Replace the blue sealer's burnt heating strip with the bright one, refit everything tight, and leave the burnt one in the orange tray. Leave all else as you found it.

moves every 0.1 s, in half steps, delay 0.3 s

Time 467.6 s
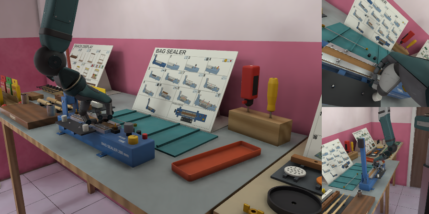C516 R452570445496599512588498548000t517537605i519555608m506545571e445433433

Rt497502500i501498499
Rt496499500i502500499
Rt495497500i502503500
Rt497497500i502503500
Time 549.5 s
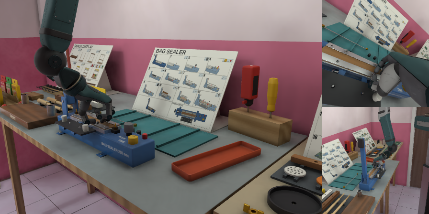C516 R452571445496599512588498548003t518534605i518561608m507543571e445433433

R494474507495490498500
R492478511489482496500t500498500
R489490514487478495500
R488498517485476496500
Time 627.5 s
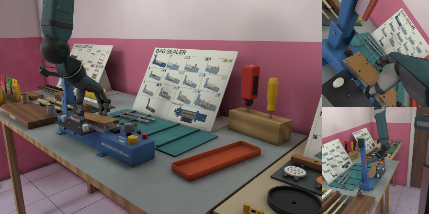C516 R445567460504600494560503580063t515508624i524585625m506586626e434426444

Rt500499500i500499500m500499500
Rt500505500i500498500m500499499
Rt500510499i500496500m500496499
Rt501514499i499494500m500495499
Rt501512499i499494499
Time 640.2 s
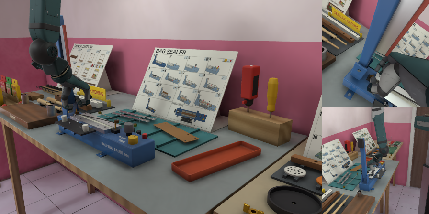C516 R426567478485598513571502570011t517529606i518566608m506544574e420428454

hold
hold
hold
Rt500505500i500495500
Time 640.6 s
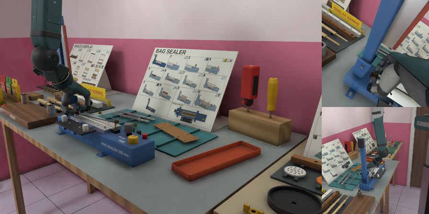C516 R426572478484598512571503570011t517529606i518566608m506544574e420432454

hold
Ri500495500
Ri501495500
Ri500495500
Rt500496500i500495500
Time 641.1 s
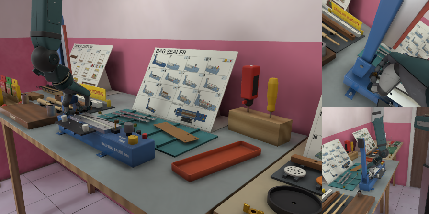C516 R426572478484598512571503570006t517532607i518562608m506544574e420433454

Rt500499499i500499499
Rt501502498i501498498m500500498
Rm500500497
Rt501504499i501497499
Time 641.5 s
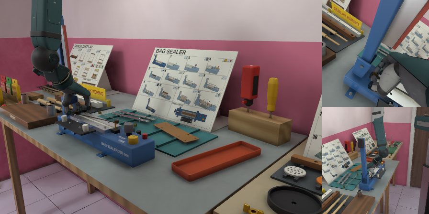C516 R426572478484598512571503570004t517532607i518558609m506544574e420433454

Ri500496499m500500497
Rm500500497
Rt500503499m500500497
R500498500i501496498m500500497
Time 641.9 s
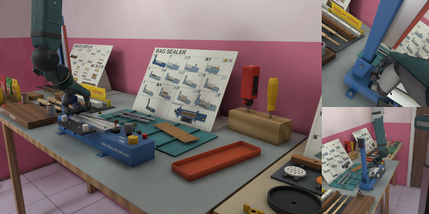C516 R426572478484598512571503570002t518533606i519558608m506544572e420433454

R500492500
R500488500m500500497
R500486500
R500488500
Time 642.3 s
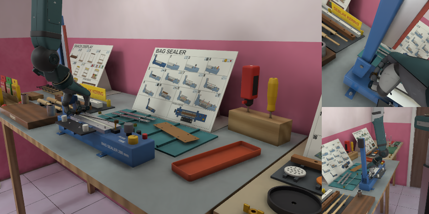C516 R426572478484598512571503570002t518534606i518557608m506544568e420432454

R499486498
R499486498
R502486499
R505488502501504502500
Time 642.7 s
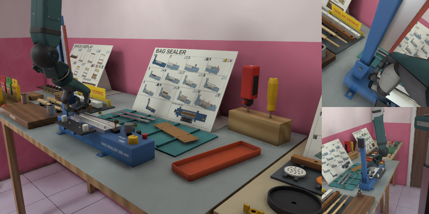C516 R426570478484598512571503570002t518534606i519557608m506544566e420430454

R512492503504508503500
R520498506504510503500
R528502507502512504500
R528506507502512504500
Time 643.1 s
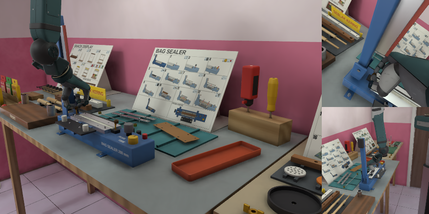C516 R427567478484598513572503569002t518534606i519557608m506544565e420427454

R522510505502510504500
R514514502
R507516501
R502514499
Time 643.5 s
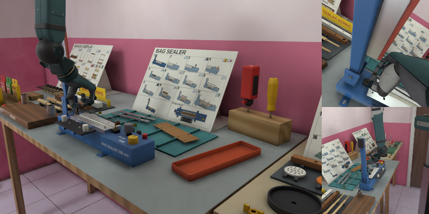C516 R432567479482597516577504564002t518534606i519557608m506544565e423427453

R500512500
R499510498
hold
hold
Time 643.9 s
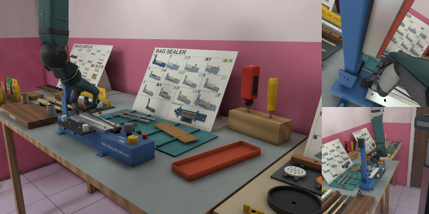C516 R433570480482597517578504562002t518534606i519557608m506544565e424430452

Rt499501499i500497498m500500499
Rt500501500i500499500
Rt500499500i500501500m500500501
Rt500496500i500503500m500500501
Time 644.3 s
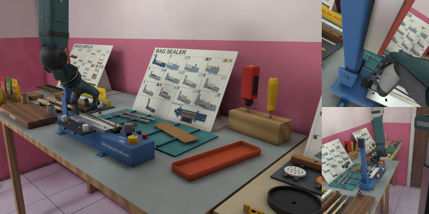C516 R433571480482597517578504562002t518534606i519557608m506544565e424432452

Rt500494501i500505500
Ri499507499m500500504
Rt500499500m500500506
Ri500502500m500500506
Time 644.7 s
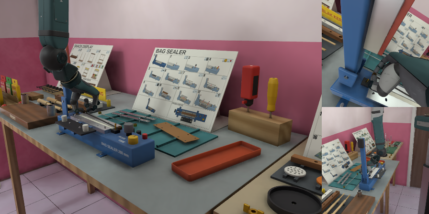C516 R433571479482597516578504562005t518532606i518559608m506544566e424432452

Rm500500505
Ri500499500
hold
hold
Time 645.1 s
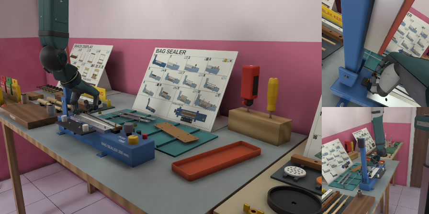C516 R433571479482597517578504562010t518529606i518565607m506544571e424432452

R500494500t499505500i500495500
R500486500t500505500
R500480500
R503480496t500499500i500499500
R517480483499502498500t500501499i500498499m500500498
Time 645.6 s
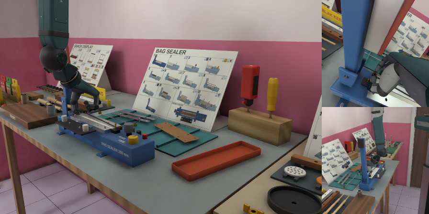C516 R433571479482597517578504562008t518530606i518564608m506544574e424431452

R531484468497504495500t500497500i500499500m500500501
R544492453495498489500t500501499i500497499m500500499
R549500444491492482500t500500501i500499500m500500501
R552504440488488479500t500503500i500498499m500500499
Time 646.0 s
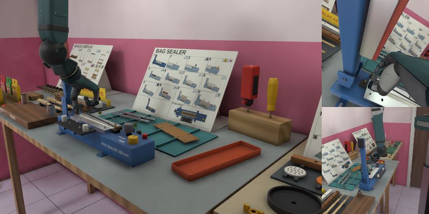C516 R434567478483597516579504561003t518533606i518560608m507544573e425427451

R550506441486486480500t500501501i500501501m500500501
R546504447487488482500
R537502456491492485500
R523502474494496492500i500501500
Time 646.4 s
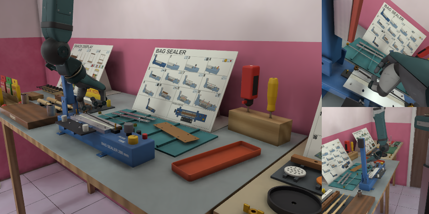C516 R445566466494599509576498565001t518534606i518558607m507544573e434427444

hold
hold
hold
R501512497
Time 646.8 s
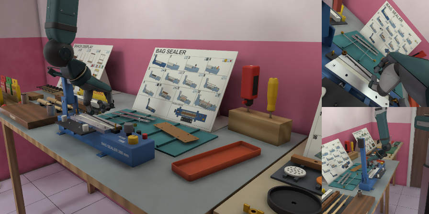C516 R451567459502600503572496569002t518535607i518559608m507544574e438428440

R499524498
R499528498499498498500
R500522500
hold
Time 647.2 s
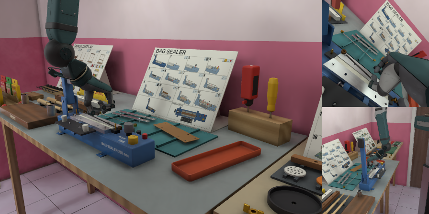C516 R452568459502600503572496569002t518535607i518559608m507544574e438428440

R500504500
hold
hold
Rt500504500i500495500
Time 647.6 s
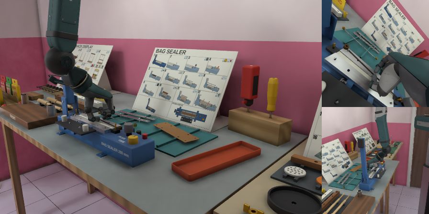C516 R452572458503600503571496570002t518535606i518559608m507544574e438433440

hold
hold
Ri501495500
R499502498t500501500
Rt500497500i500501500
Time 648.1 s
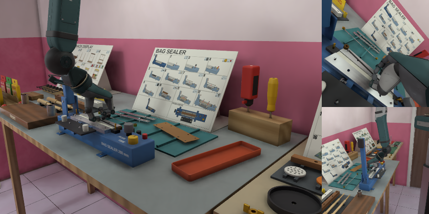C516 R452572458503600503571496570000t518538606i519555608m507544574e438433440

Rt500500499i500499499m500500499
Rt500501498i500498498m500500497
Rt500503499i500496499
Rm500500497
Rm500500497
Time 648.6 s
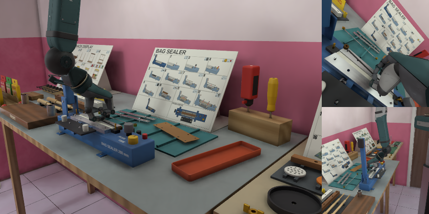C516 R452572458503600503571496570000t518538606i519554607m507544574e438433440

Rm500500497
Rm500500497
R500500500m500500497
R500496500
